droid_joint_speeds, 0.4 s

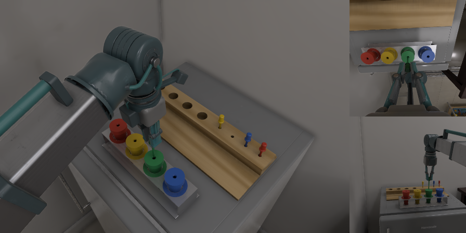R joints -11 101 115 119 -1 -97 11, 735 129 182, 7 0 -100, 0 -100 0, 12. Torso joints 637. Camera 516 -172 652, 47 49 -74, 71 -70 -1

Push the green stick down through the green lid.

[0.00, -0.15, -0.008, -0.008, 0.00, 0.15, 0.00, 0.91, 0.000]
